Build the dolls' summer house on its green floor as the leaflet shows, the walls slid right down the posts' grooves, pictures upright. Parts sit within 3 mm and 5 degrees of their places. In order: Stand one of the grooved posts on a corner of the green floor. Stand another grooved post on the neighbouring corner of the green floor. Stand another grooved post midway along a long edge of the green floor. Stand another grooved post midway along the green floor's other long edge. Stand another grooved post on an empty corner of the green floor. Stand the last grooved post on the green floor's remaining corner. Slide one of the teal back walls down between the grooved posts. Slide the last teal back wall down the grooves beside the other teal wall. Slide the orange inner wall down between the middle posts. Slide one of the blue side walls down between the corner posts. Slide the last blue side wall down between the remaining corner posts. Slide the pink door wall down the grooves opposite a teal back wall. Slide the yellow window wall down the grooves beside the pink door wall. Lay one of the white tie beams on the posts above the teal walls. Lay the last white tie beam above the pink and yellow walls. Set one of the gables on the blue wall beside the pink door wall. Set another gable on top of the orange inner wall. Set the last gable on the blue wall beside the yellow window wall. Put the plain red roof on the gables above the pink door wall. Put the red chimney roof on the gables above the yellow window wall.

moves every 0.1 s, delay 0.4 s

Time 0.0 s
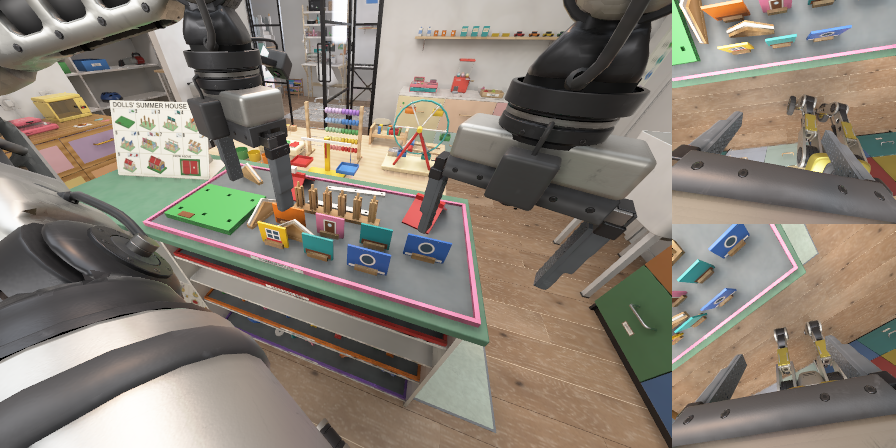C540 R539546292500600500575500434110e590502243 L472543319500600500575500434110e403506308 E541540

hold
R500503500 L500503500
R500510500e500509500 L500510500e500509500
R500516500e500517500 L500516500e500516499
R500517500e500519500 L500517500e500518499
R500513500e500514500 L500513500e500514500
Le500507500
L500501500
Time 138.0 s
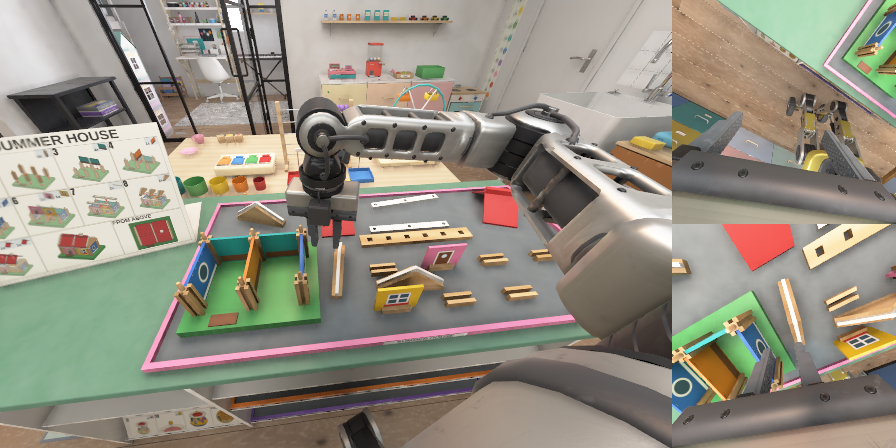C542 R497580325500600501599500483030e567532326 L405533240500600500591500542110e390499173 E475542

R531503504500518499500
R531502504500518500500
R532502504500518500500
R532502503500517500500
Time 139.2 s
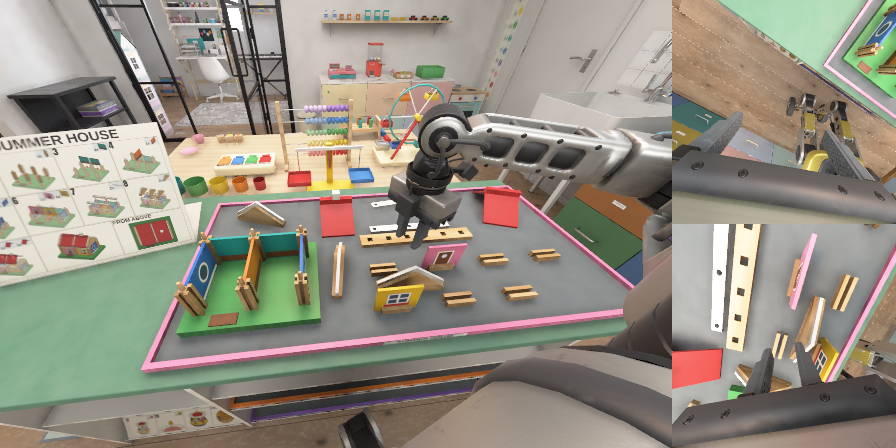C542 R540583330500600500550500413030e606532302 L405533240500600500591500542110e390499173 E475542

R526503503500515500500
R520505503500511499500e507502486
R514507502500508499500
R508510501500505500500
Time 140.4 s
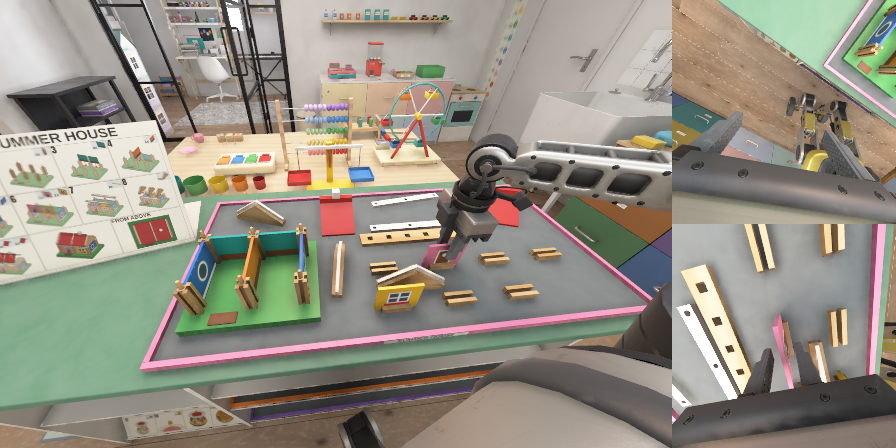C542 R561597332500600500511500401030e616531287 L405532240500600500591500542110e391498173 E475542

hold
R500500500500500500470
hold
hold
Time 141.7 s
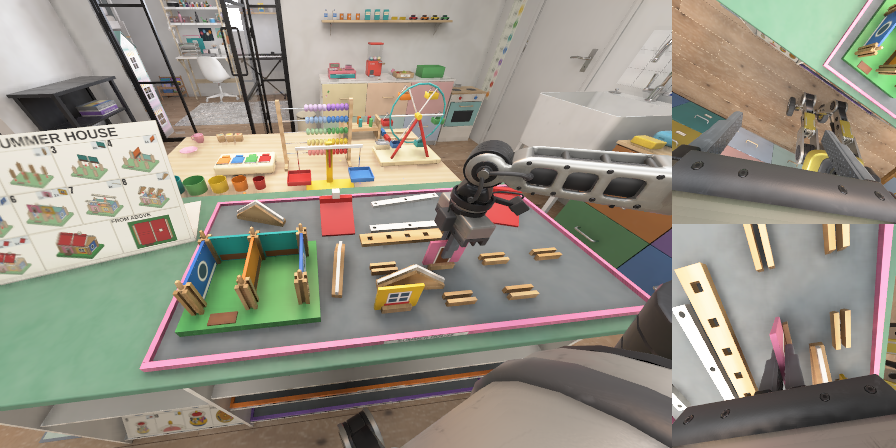C542 R561594332500600500511500401005e616530287 L405532240500600500591500542110e391498173 E475542

hold
hold
hold
R490498497
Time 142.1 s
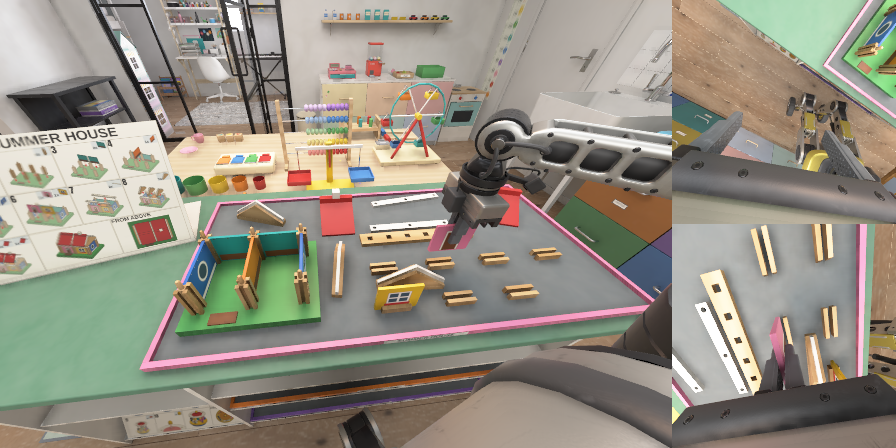C542 R561584332500600500511500401005e616530286 L405532240500600500591500542110e391498173 E475542

R479495494
R468492492
R459490490
R454489489
R451488488
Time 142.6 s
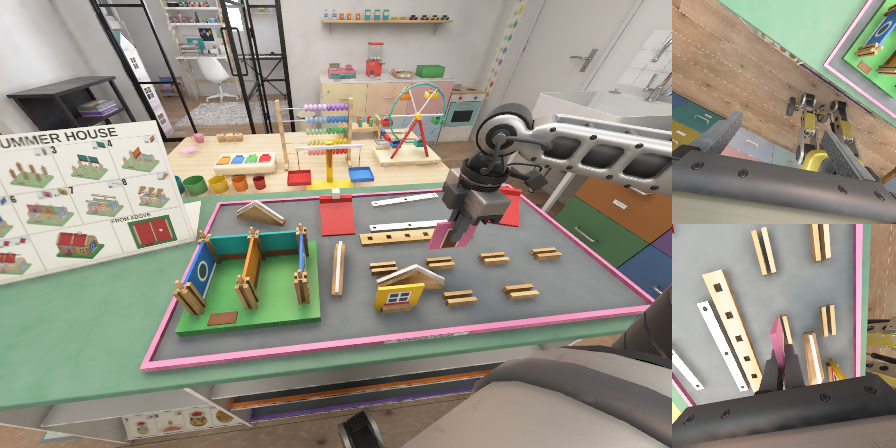C542 R559583332500600500511500401005e616530287 L405532240500600500591500542110e391498173 E475542

R450488487
R450488487e459499537
R451488488
R451488488
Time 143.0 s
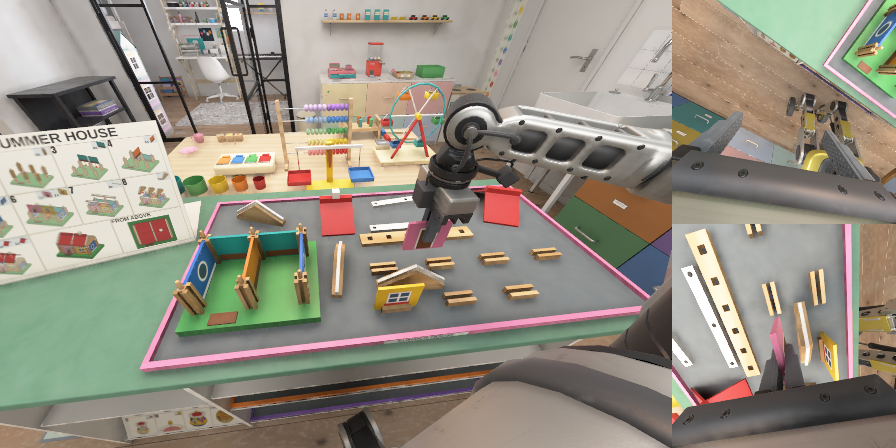C542 R539578327500600500511500401005e604533304 L405532240500600500591500542110e391498173 E475542

R450488487
R450488488e449492522 Le500500501
R450488488e449481516
R450488487e450482512
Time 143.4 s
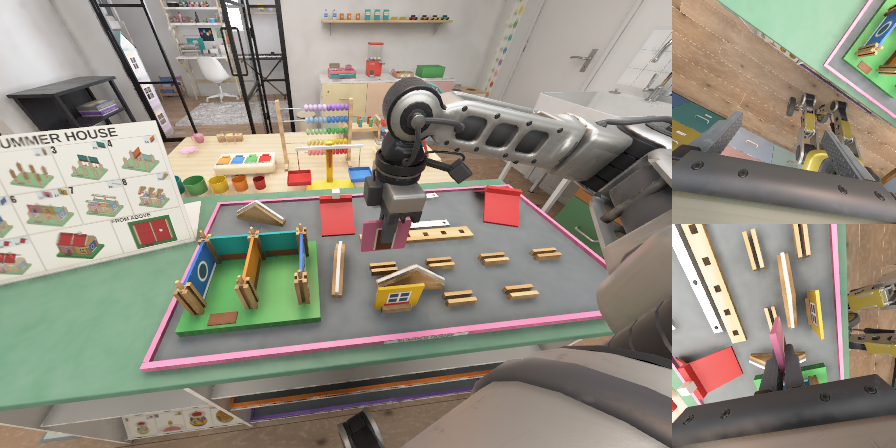C542 R520573322501600500511500401005e590533316 L405532240500600500591500542110e391498173 E475542

R451489487e448486507
R450491487
R450495488
R449497488
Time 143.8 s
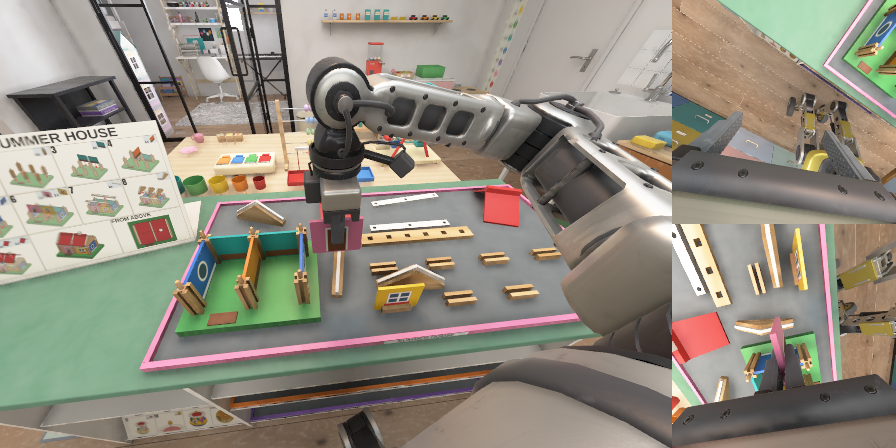C542 R497568317501600500511500401005e567528326 L405532240500600500591500542110e391498173 E475542

R449500487
R450501487
R456504489
R464507492
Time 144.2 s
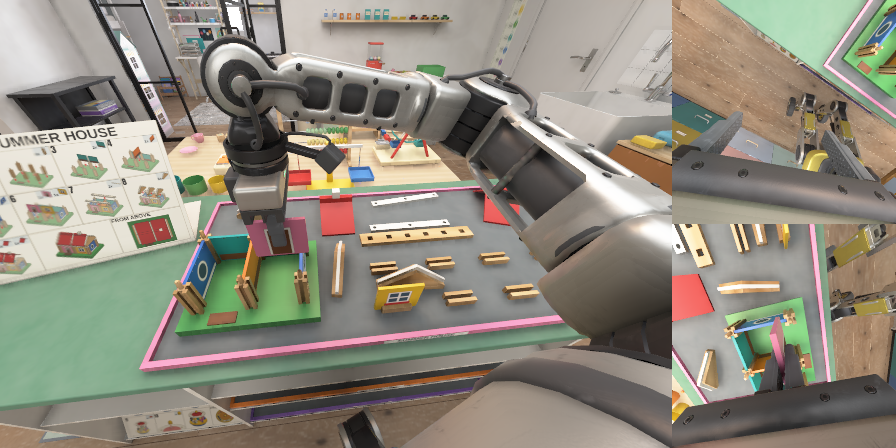C542 R475564311501600500511500401005e543523328 L405532240500600500591500542110e391498173 E475542

R477512495
R489514498
R497509500
hold
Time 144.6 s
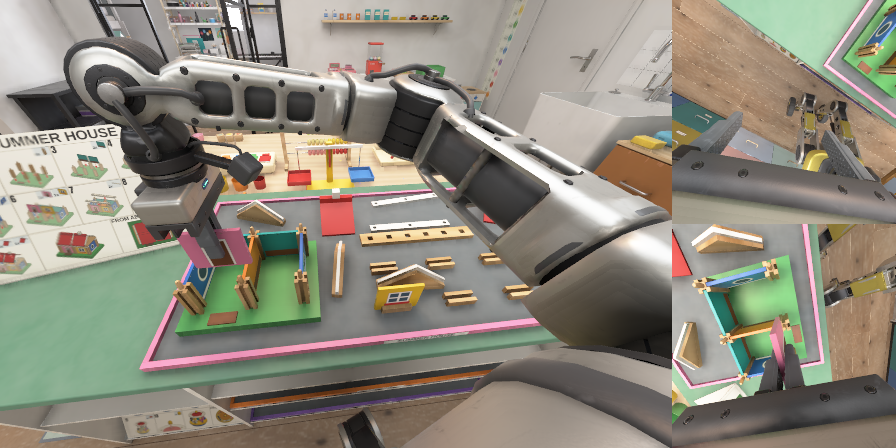C542 R454565305501600500511500401005e522522323 L405532240500600500591500542110e391498173 E475542

hold
R500507500
R500513500
R500513500
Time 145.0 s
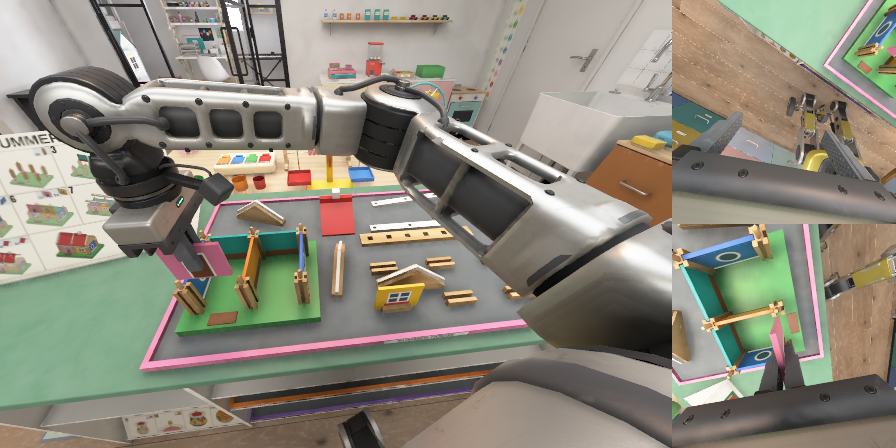C542 R447569304500600500511500401005e516524321 L405532240500600500591500542110e391498173 E475542

R500510500
R500506500
hold
hold
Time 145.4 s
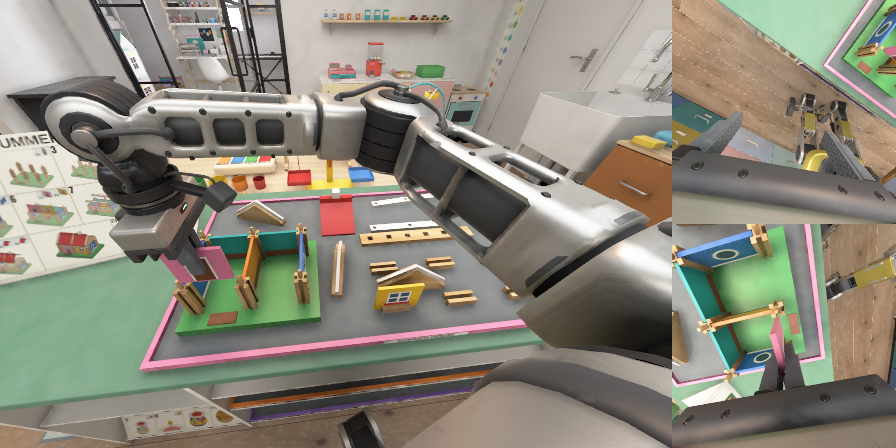C542 R447573304500600500511500401005e516526321 L405532240500600500591500542110e391498173 E475542

hold
R500503500
R500506500
R500505500
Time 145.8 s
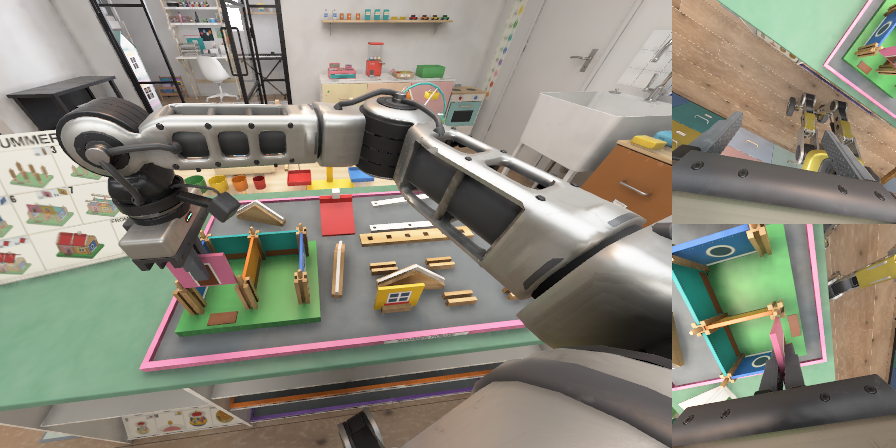C542 R447575304500600500511500401005e517527321 L405532240500600500591500542110e391498173 E475542

hold
hold
R500505500
R500512500
R500520500
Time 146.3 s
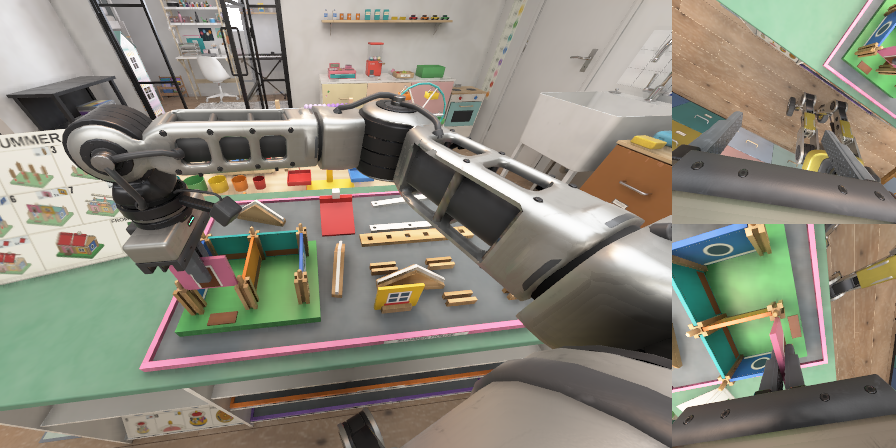C542 R447577304500600500511500401005e517528321 L405532240500600500591500542110e391498173 E475542

R500525500
R501527500
R500524500
R500518500
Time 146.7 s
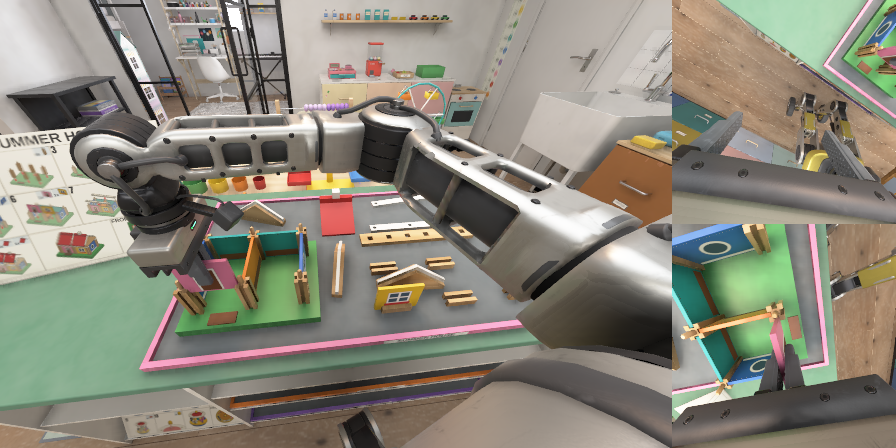C542 R447580304500600500511500401005e517529321 L405532240500600500591500542110e391498173 E475542

R500511500
R500507500
R500504500
hold
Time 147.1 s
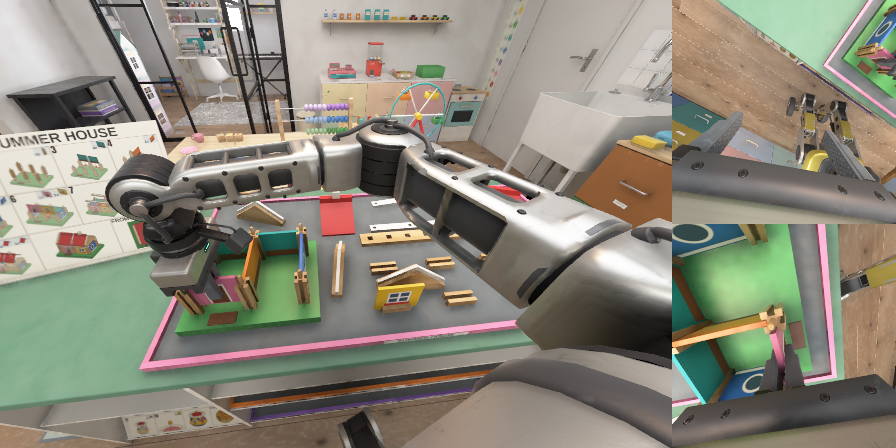C542 R447591304500600500511500401005e517535321 L405532240500600500591500542110e391498173 E475542

hold
R500501500500500500515
hold
hold
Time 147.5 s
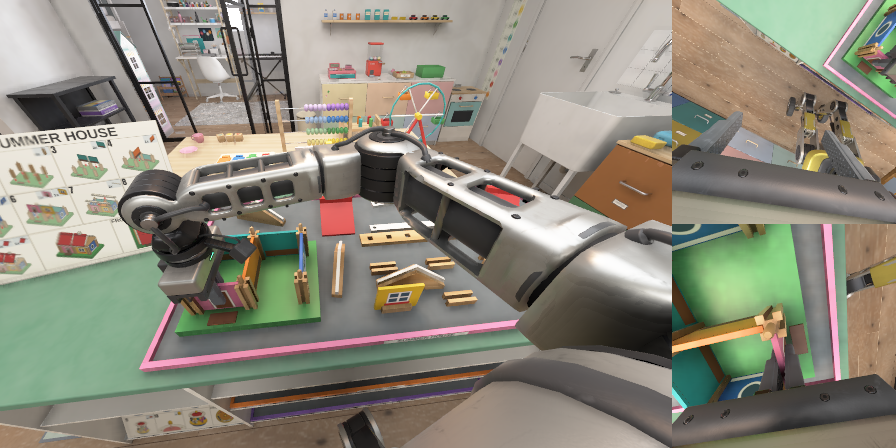C542 R447594304500600500511500401005e517537321 L405532240500600500591500542110e391498173 E475542

hold
R500494500
R500484500
R502472500500500500510
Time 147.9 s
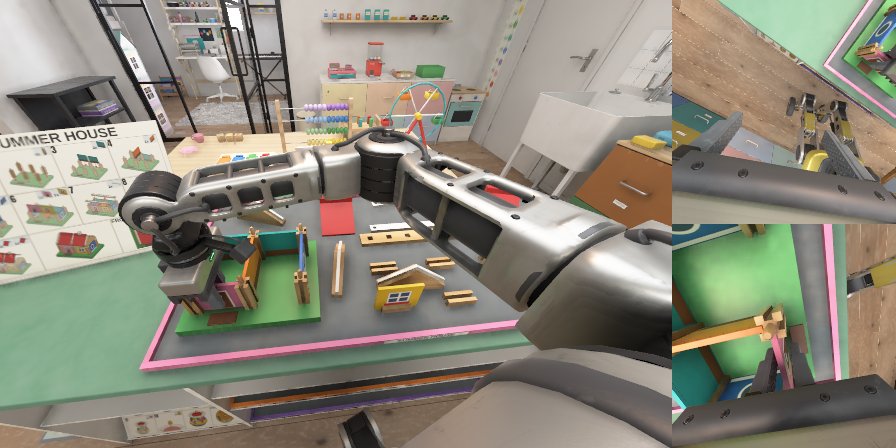C542 R447595304500600500511500401020e517537321 L405532240500600500591500542110e391498173 E475542

R505461500
R515461501
R532470501
R545481502
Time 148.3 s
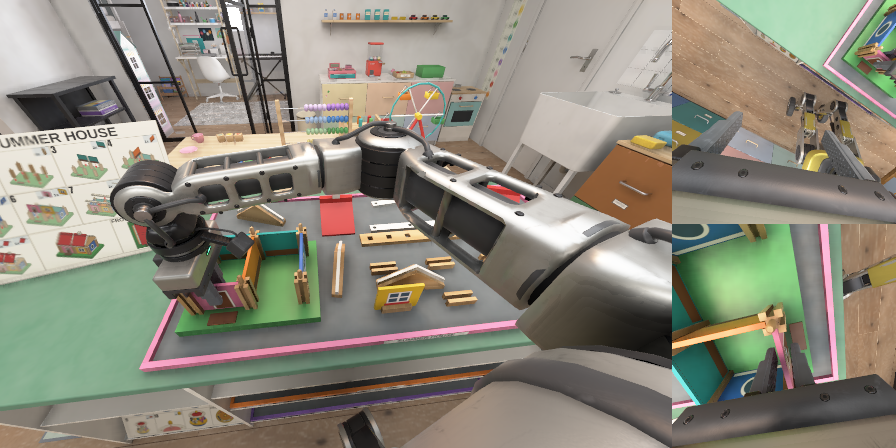C542 R447590304500600500511500401020e517535321 L405532240500600500591500542110e391498173 E475542

R551492502
R553499502
R554501501
R554502501
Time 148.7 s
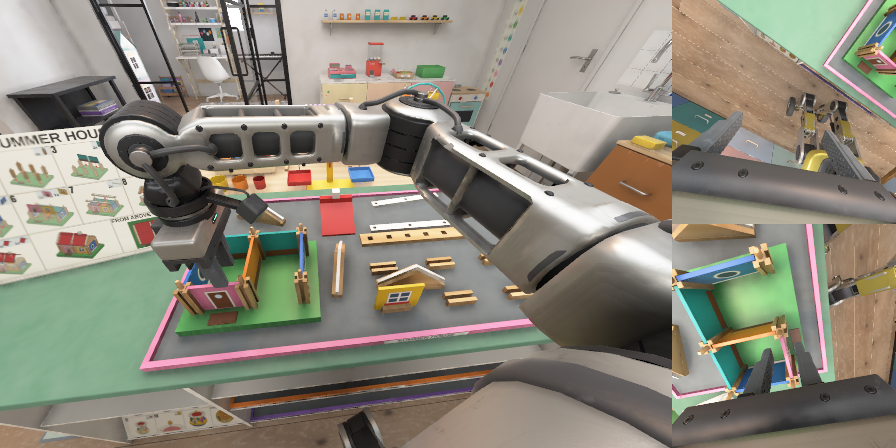C542 R460574304500600500511500401030e529527326 L405532240500600500591500542110e391498173 E475542

R554505502
R554508502
R553511501
R553512501
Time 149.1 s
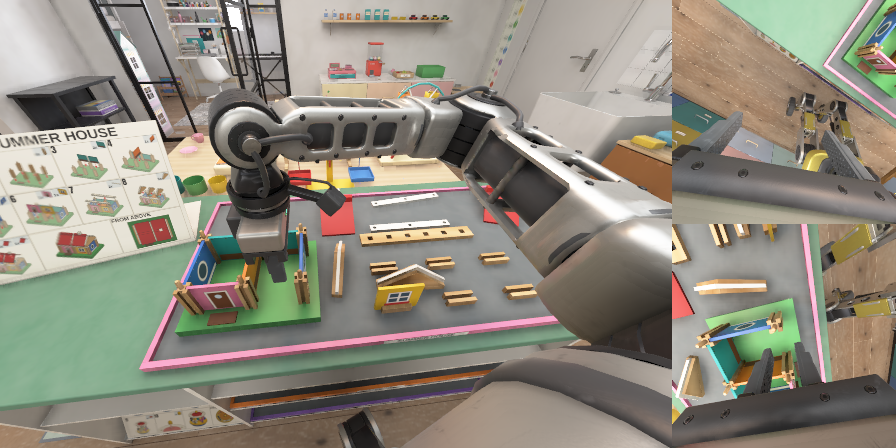C542 R484574305499600500511500401030e551528328 L405532240500600500591500542110e391498173 E475542

R553513502
R549513502
R543512501
R534511501
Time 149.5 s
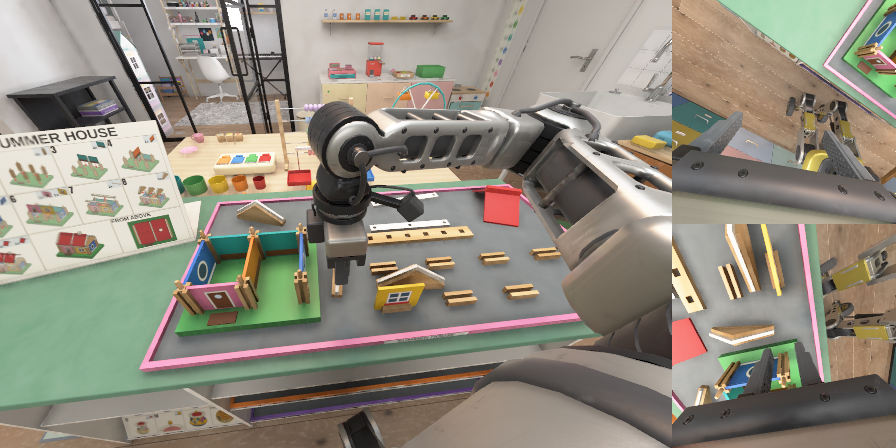C542 R504577306499600500511500401030e570530325 L405532240500600500591500542110e391498173 E475542

R523511501
R513513500
R505517500
R500522500
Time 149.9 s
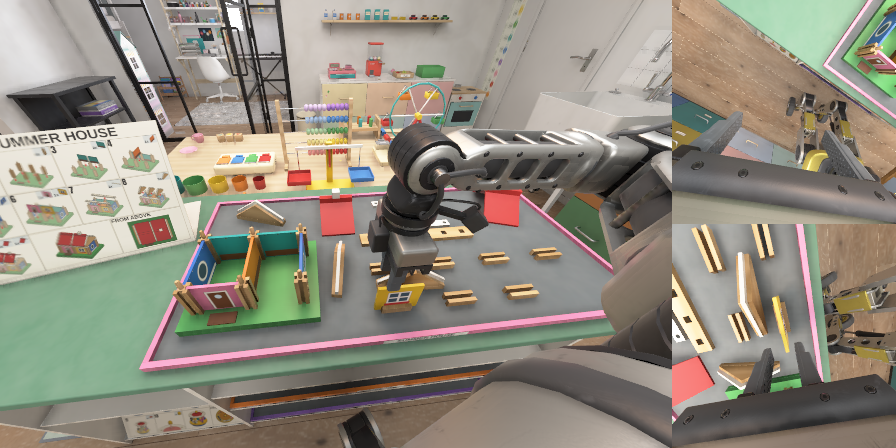C542 R525583306500600500511500401030e595533313 L405532240500600500591500542110e391498173 E475542

R499526500
R500525500
R500518500
R500510500
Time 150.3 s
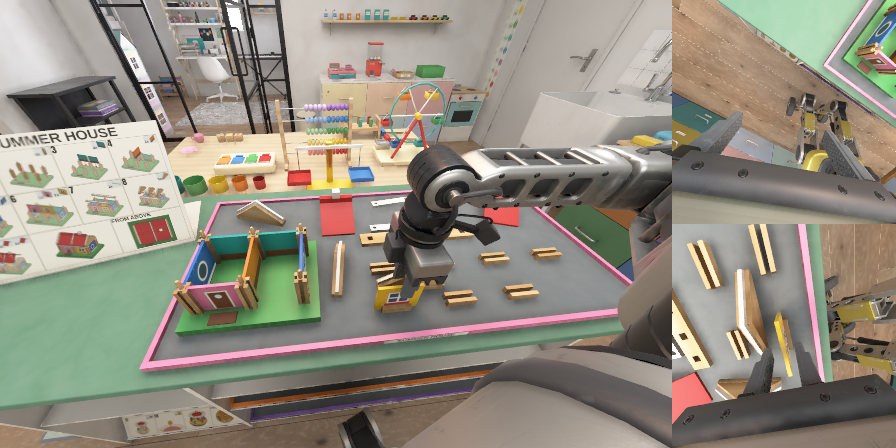C542 R530589306500600500511500401030e602534306 L405532240500600500591500542110e391498173 E475542

R500504500
hold
hold
R500500500500500500470
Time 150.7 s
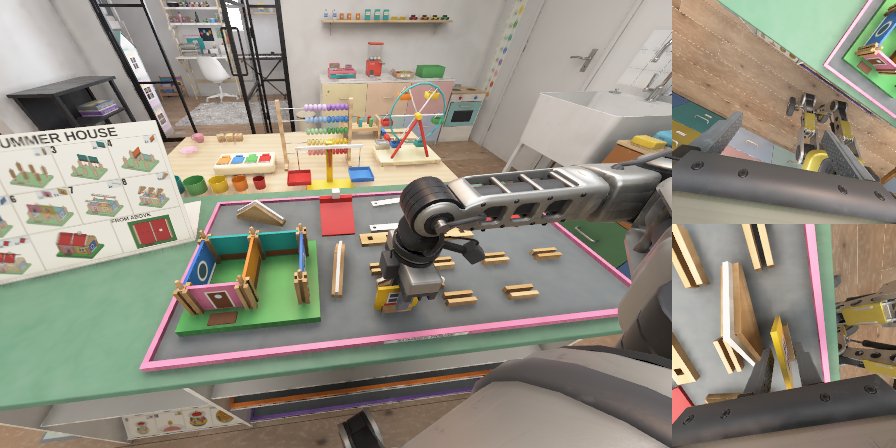C542 R530599306500600500511500401030e601538307 L405532240500600500591500542110e391498173 E475542

hold
hold
hold
hold
hold
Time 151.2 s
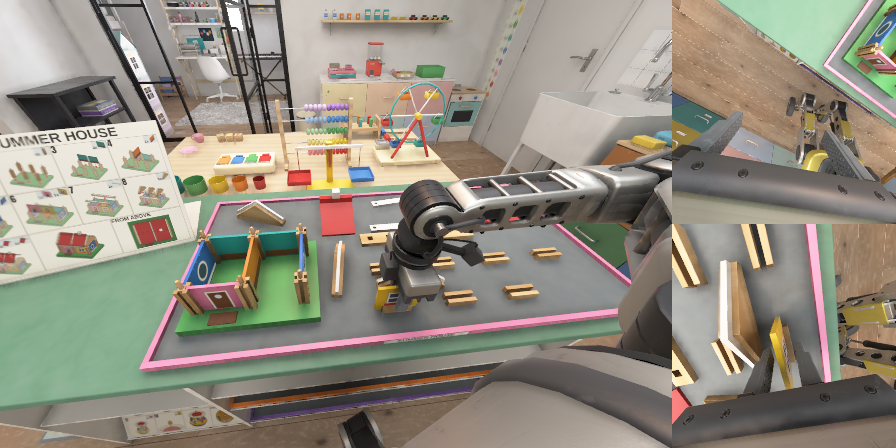C542 R530599306500600500511500401028e601538307 L405532240500600500591500542110e391498173 E475542

R500495500e500493501
R500486500e502492500
R500477500
R500473500
R500473500
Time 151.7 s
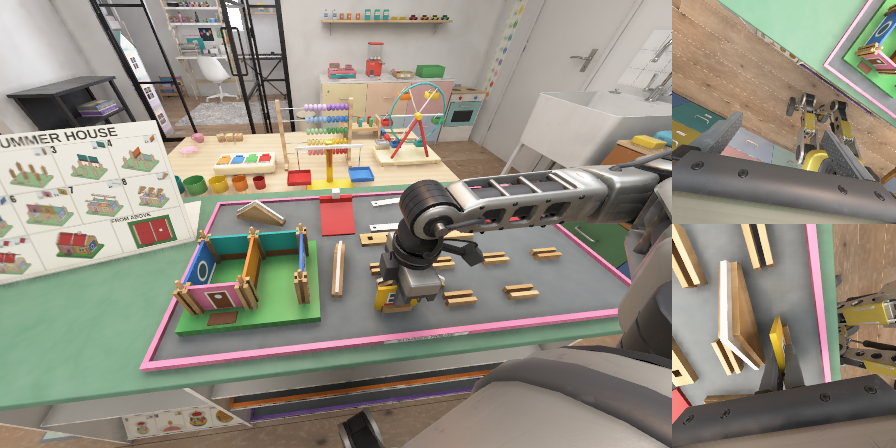C542 R530599306500600500511500401005e601537307 L405532240500600500591500542110e391498173 E475542

R500477500
R500484500
hold
hold
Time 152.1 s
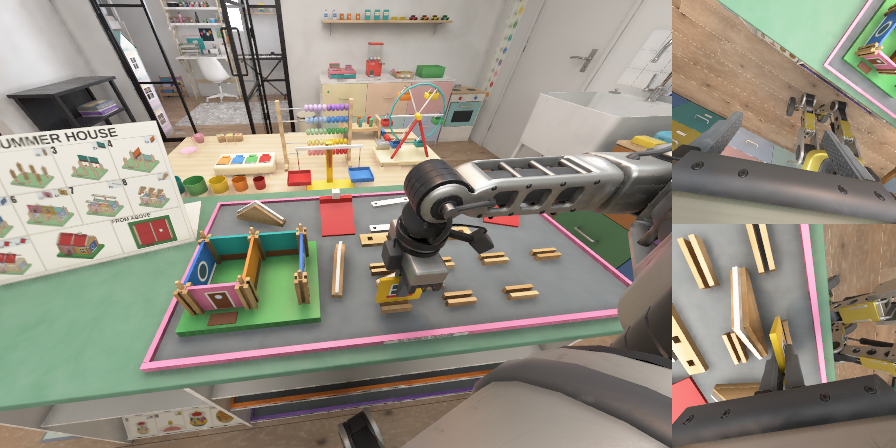C542 R530591306500600500511500401005e602535307 L405532240500600500591500542110e391498173 E475542

R500500500
hold
R496497500
R488493500
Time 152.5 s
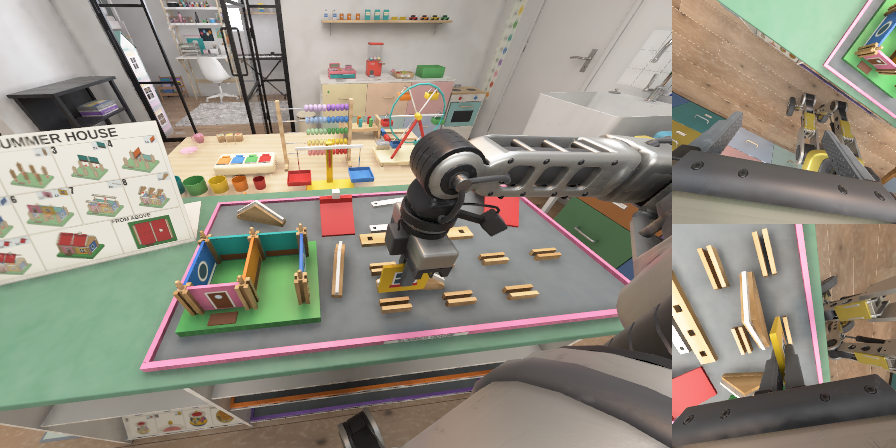C542 R530584306500600500511500401005e602533307 L405532240500600500591500542110e391498173 E475542

R479488501
R471483501
R465479500e461490527 Le500500501
R462478499e456487525
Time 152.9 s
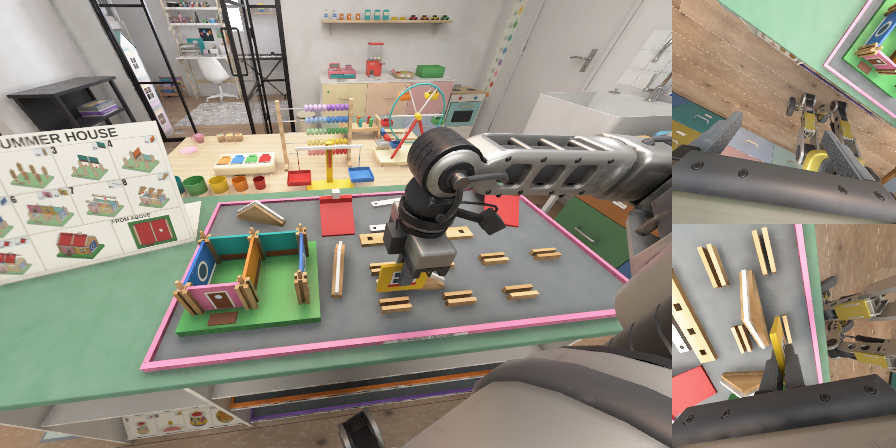C542 R528583306500600500511500401005e601533308 L405532240500600500591500542110e391498173 E475542

R461477500e455486521
R460477500
R459480500
R457486500
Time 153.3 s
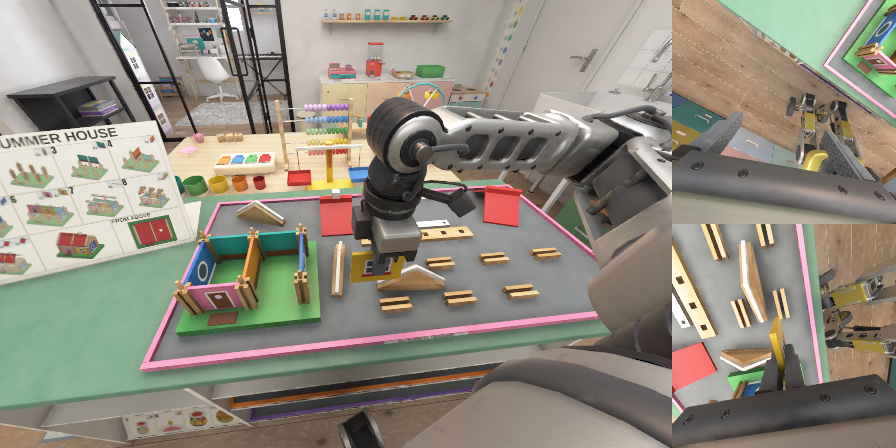C542 R515574306500600500511500401005e587530318 L405532240500600500591500542110e391498173 E475542

R455492500
R455497500
R458502500
R464507501
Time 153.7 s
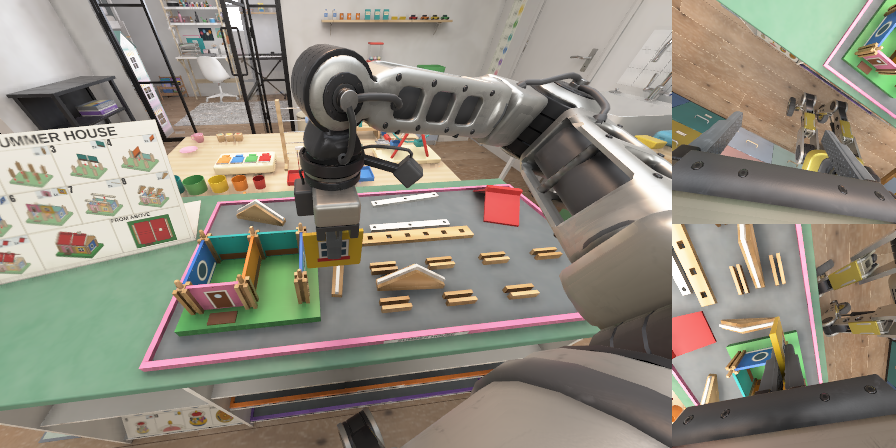C542 R494564306501600500511500401005e561523327 L405532240500600500591500542110e391498173 E475542

R474511501
R486514500
R495512500
hold
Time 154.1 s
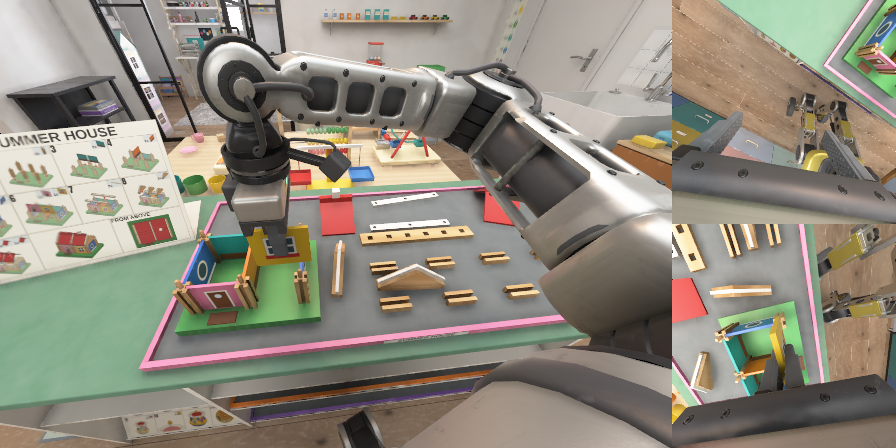C542 R477564306501600500511500401005e547522328 L405532240500600500591500542110e391498173 E475542

hold
hold
R500506500
R499513500500499500500
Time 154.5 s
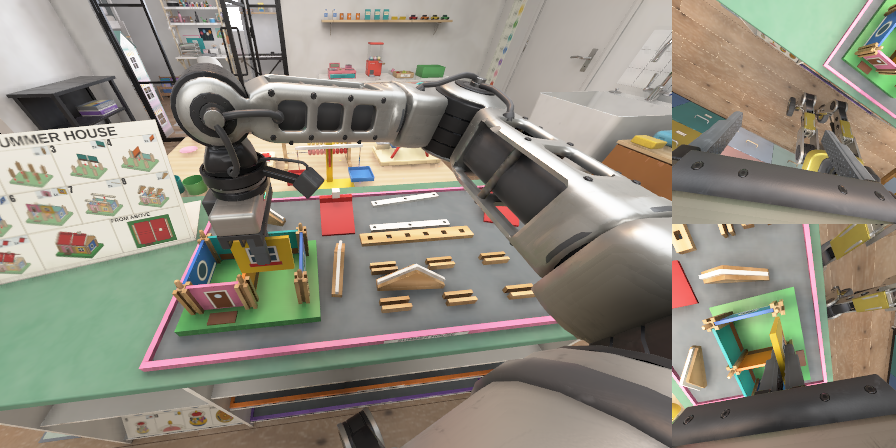C542 R472569307500600500511500401005e540524328 L405532240500600500591500542110e391498173 E475542

R499514500
R500510499
R500505499
hold
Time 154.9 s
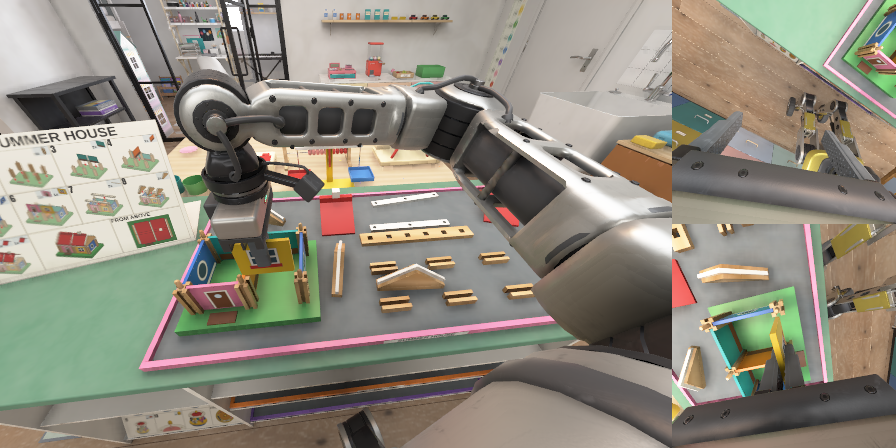C542 R472572307500600500511500401005e540526328 L405532240500600500591500542110e391498173 E475542

hold
hold
R500504500
R500507500
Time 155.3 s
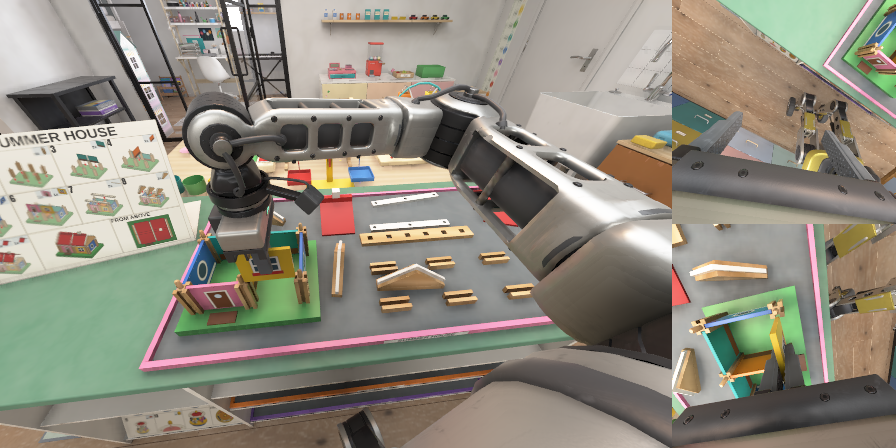C542 R471575306500600500512500401005e540527328 L405532240500600500591500542110e391498173 E475542

hold
hold
R500500500
hold
R500501500
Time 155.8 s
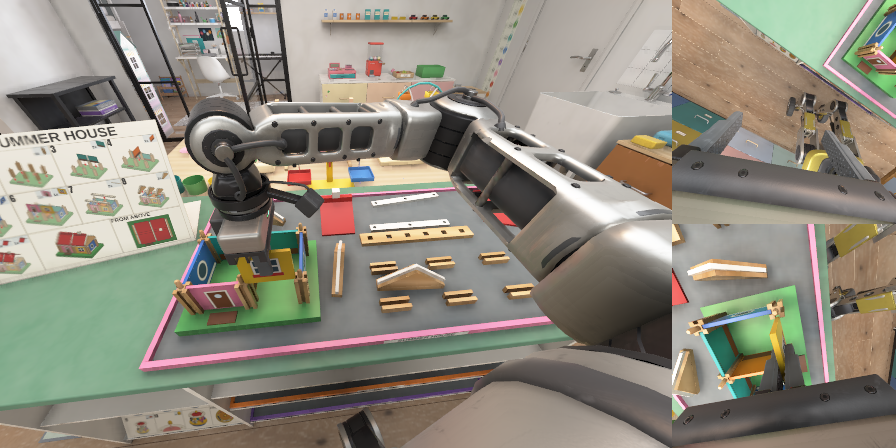C542 R471576306500600500512500401005e540528328 L405532240500600500591500542110e391498173 E475542

R500506500
R501512500
R501519500
R500525500
R500527501
R500524501
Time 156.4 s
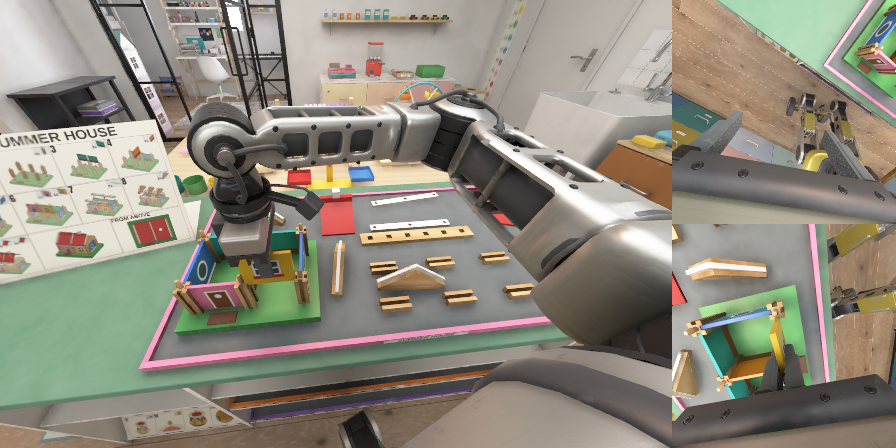C542 R471578306500600500512500401005e540529328 L405532240500600500591500542110e391498173 E475542

R501518500
R500512500
R500507500
R500504500
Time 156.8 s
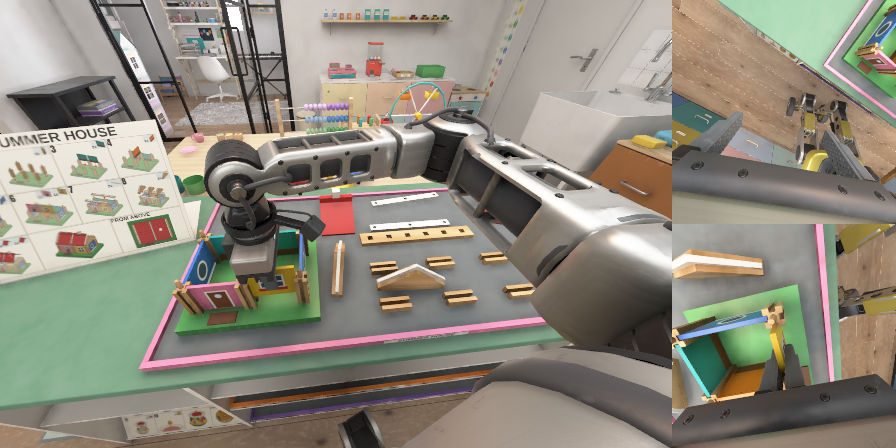C542 R472588306500600500512500401005e540534328 L405532240500600500591500542110e391498173 E475542

hold
hold
R500501500500500500515
hold
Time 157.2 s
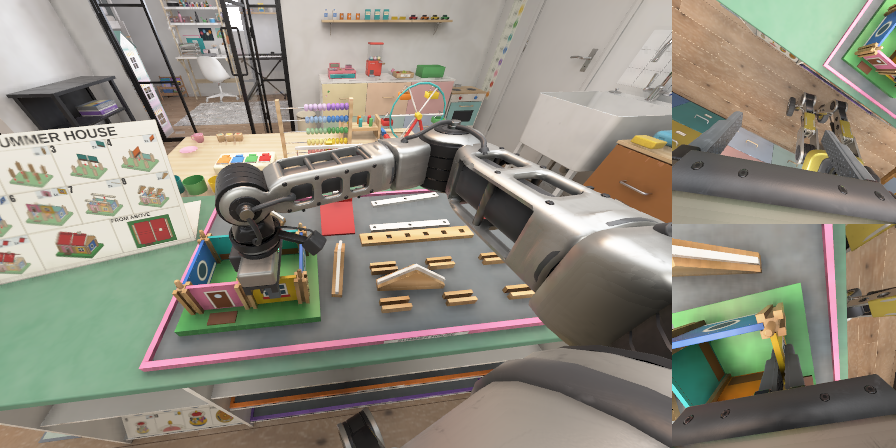C542 R472594307500600500512500401005e541537328 L405532240500600500591500542110e391498173 E475542

hold
hold
R500494500
R500484500
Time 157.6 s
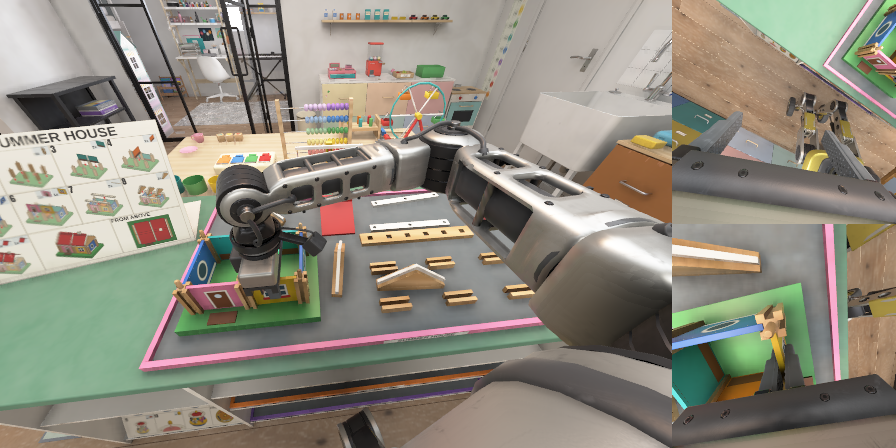C542 R472594307500600500512500401019e541537328 L405532240500600500591500542110e391498173 E475542

R501472501500500500518
R503462502
R512462508
R526469518e528481501
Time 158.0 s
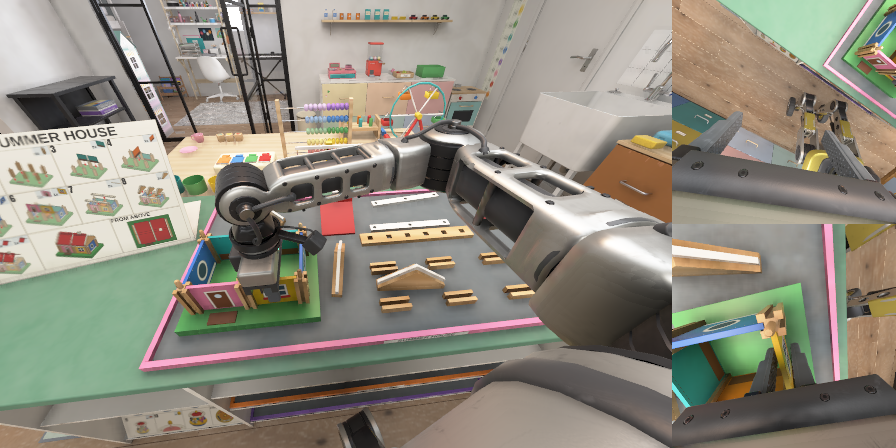C542 R472591306500600500512500401020e541536328 L405532240500600500591500542110e391498173 E475542

R536482526
R540495529
R541505530
R541511530
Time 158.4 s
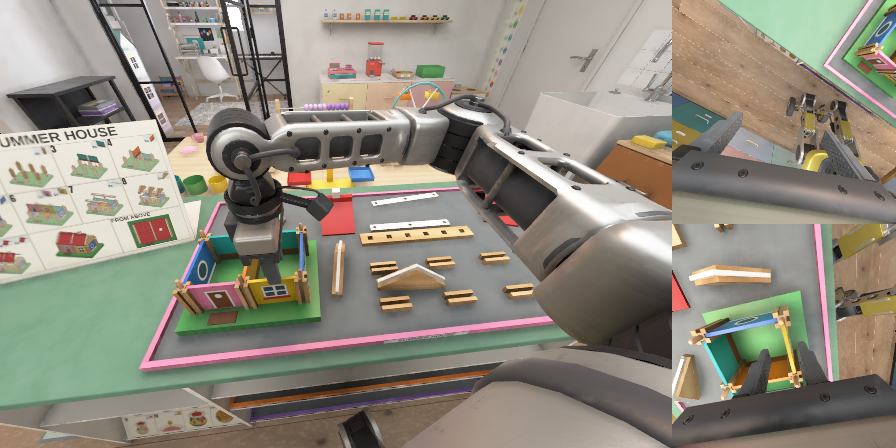C542 R476577309500600500512500401038e543530328 L405532240500600500591500542110e391498173 E475542

R541515529
R541516529
R541515529
R541515529
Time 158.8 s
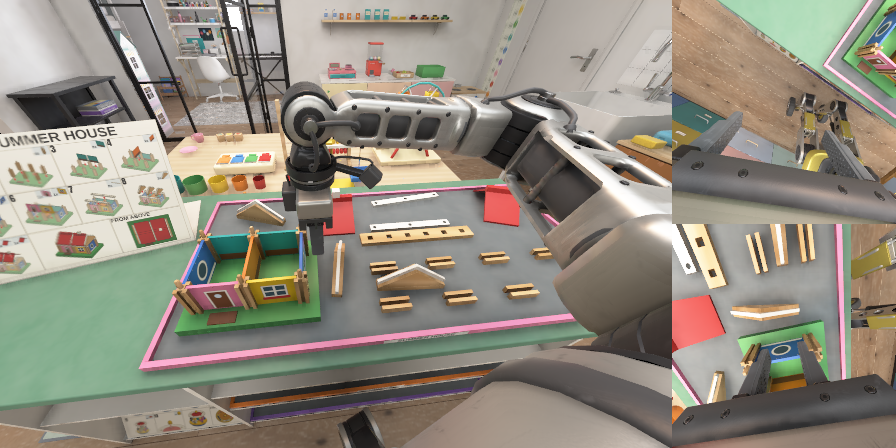C542 R496576324500600500512500401038e568529326 L405532240500600500591500542110e391498173 E475542

R541515529
R541515529e527499484
R541515529e522500485
R541514530e518501487
